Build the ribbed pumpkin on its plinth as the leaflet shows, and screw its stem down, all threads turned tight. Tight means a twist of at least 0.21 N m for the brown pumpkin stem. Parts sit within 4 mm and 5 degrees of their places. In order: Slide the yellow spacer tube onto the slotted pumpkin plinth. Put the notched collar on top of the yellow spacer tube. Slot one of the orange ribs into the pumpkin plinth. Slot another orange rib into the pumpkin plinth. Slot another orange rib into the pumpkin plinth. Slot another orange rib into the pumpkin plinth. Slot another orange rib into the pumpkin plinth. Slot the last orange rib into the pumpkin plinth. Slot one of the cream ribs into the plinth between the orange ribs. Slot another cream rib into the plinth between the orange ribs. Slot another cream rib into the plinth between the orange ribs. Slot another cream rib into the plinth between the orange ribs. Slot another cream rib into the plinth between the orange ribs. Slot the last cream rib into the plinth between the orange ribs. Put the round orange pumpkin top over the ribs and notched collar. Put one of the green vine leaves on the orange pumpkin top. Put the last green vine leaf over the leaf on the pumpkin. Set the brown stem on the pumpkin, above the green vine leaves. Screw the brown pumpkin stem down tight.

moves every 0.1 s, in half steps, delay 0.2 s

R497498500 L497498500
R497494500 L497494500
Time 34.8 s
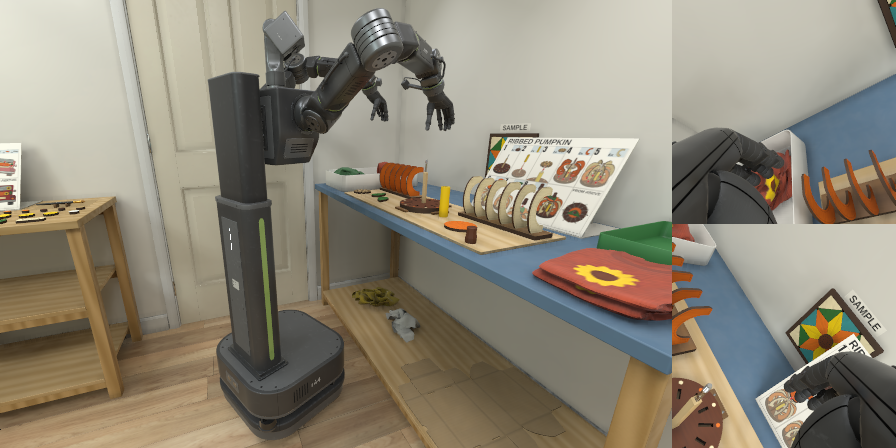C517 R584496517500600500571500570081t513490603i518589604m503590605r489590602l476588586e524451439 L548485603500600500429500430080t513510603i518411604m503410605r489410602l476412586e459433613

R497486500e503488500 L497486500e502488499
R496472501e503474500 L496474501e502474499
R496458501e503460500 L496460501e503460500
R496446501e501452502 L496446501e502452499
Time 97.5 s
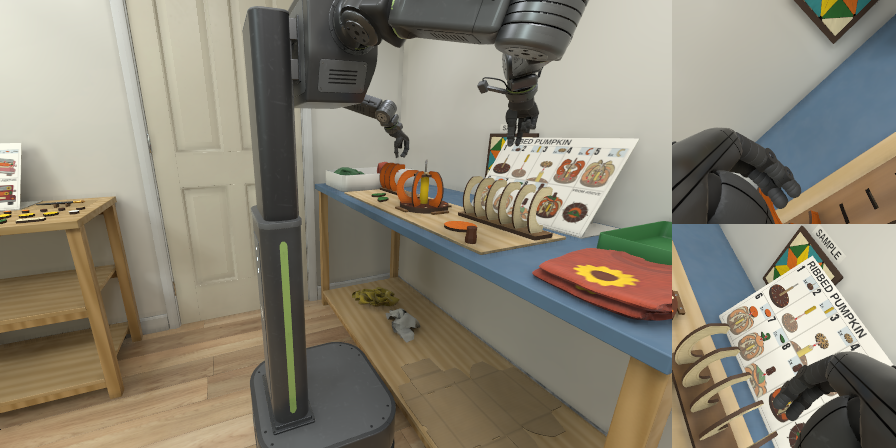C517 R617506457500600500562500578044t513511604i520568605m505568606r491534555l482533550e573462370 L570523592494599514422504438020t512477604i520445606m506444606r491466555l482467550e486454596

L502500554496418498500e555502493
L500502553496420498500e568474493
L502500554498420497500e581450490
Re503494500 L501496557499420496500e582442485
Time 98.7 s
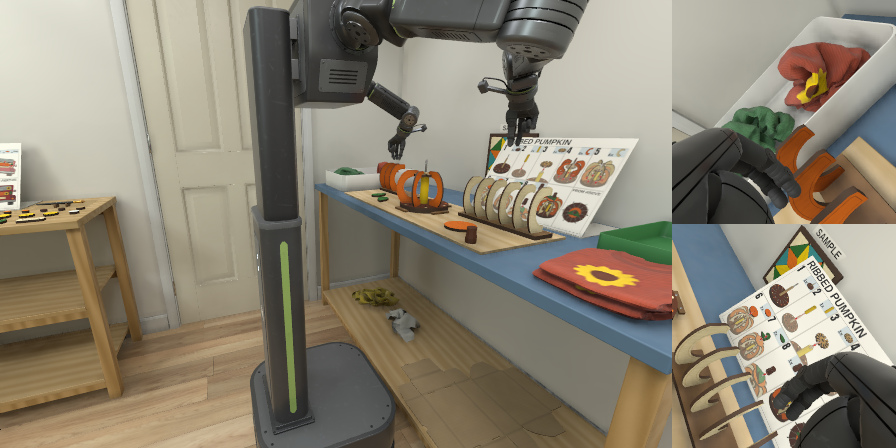C517 R617507457500600500562500578044t513511604i520568605m505568606r491534555l482533550e573461370 L573528617495600498536500407020t512477604i520445606m506444606r491466555l482467550e517446589

L499500498500500500500
hold
hold
L497510500
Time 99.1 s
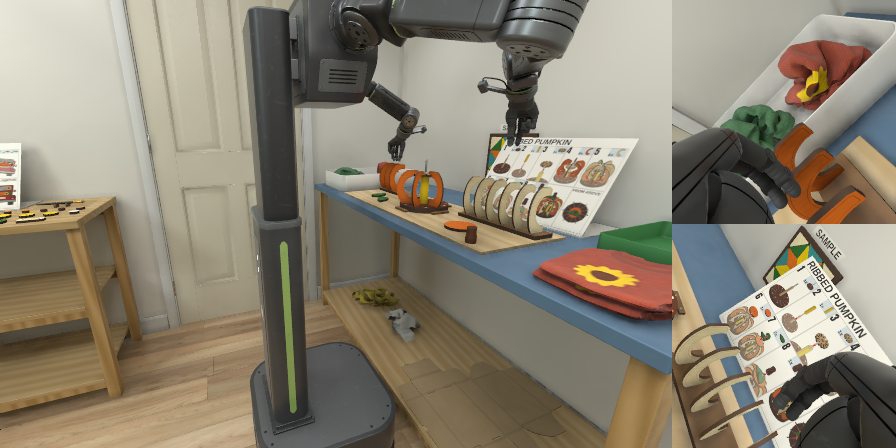C517 R617506457500600500562500578044t513511604i520568605m505568606r491534555l482533550e573461370 L572529617495600498536500407020t512477604i520445606m506444606r491466555l482467550e518446588

L496522498
L496536498
L499544498t500498501i500504500m500504500
L499544498t500495501i500506500m500506500
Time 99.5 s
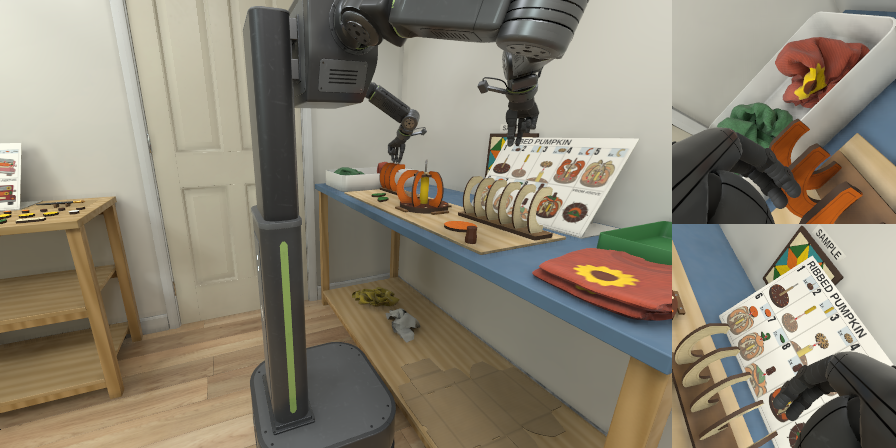C517 R617506457500600500562500578044t513511604i520568605m505568606r491534555l482533550e573461370 L572532617495600498536500407020t512477604i520445606m506444606r491466555l482467550e518447588

L499536498t500495500i500506500
L497520500t500493500i500507500m500506500
Lt500493499i500507499m500506499
Li500507500m500506500
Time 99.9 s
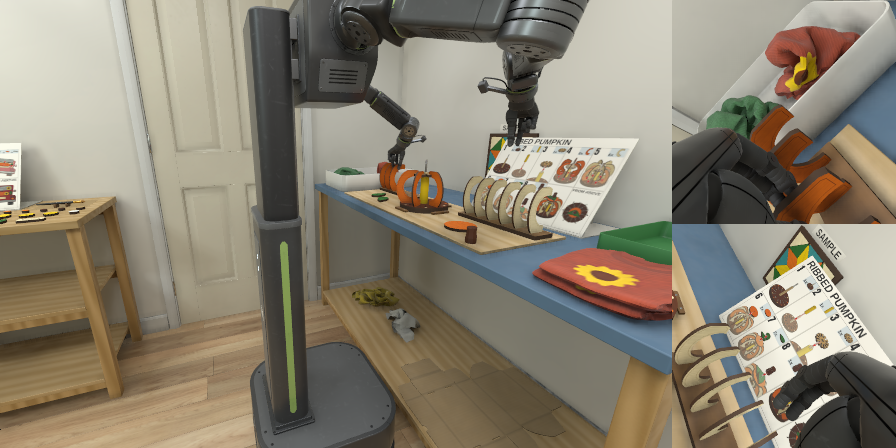C517 R617507457500600500562500578044t513511604i520568605m505568606r491534555l482533550e573461370 L572539617495600498536500407011t512473605i520450606m506449606r491466555l482467550e521452586

Lt500497500i499503500m500506500
Lt501491497i498505498m499503498
Lt503476489i497511494m499509494r500500498l500499498
Lt506464479i496517491m498514490l501500498
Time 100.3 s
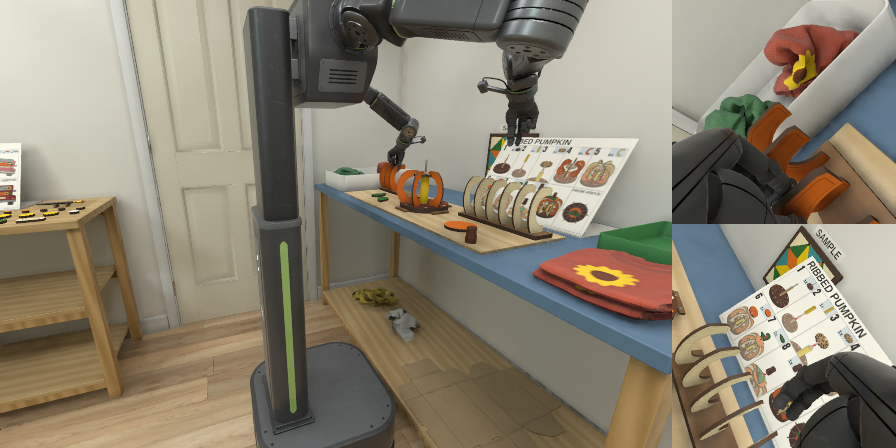C517 R617506457500600500562500578044t513511604i520568605m505568606r491534555l482533550e573461370 L572540617495600498536500407003t512471605i520455606m506455606r491466555l482467550e521453586

Lt506463477i495519490m498517489r500500497
L499488498l501499498
L499474498t506465478i495520489r500500498l501500498
L499454498r500500498e491470507
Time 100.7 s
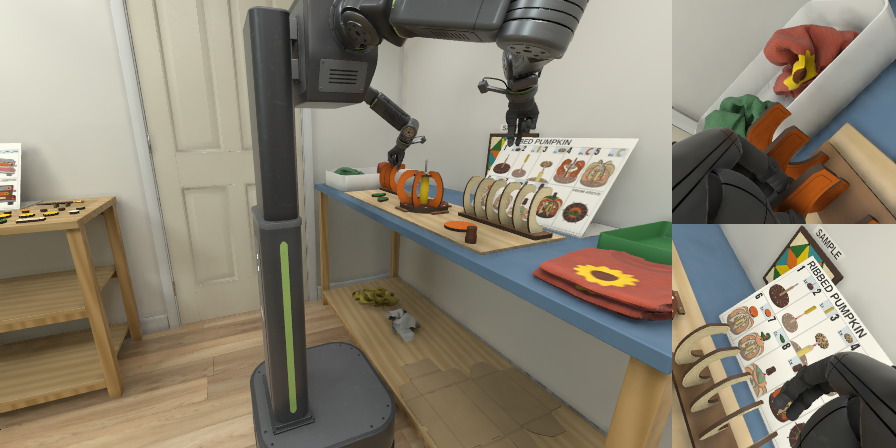C517 R617507457500600500562500578044t513511604i520568605m505568606r491534555l482533550e573461370 L572540617495600498536500407000t512467604i520455606m506455605r491466553l482467548e521453586

L498436497500502500500m498518489r500500498l500500498e486458511
L501422489500514500500
L508420474500530500500i494519490r500500498l500500498
L514442459500552500500
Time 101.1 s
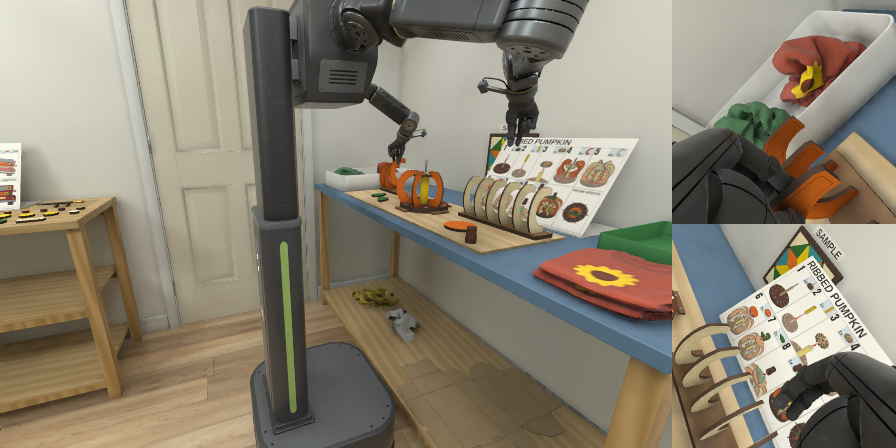C517 R617507457500600500562500578044t513511604i520568605m505568606r491534555l482533550e573462370 L573531617495600499535500406000t512467604i521456605m505454605r492466551l482467546e519448588

L520470447500568500500
L523490439500578500500r500499498l500499499e475480510
L525498435499582498500
L525500435499582498500e469504512
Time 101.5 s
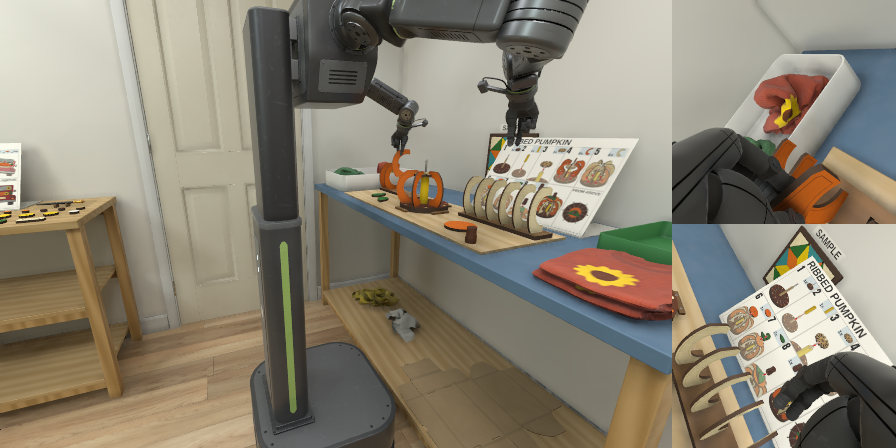C517 R617506457500600500562500578044t513511604i520568605m505568606r491534555l482533550e573462370 L576522609495600501503501400000t512467604i521455605m505454605r492466549l482467544e513441591

L524500433500582497500e461524515
L524500436500582497500
L524500436499582496500
L524500436498582497500
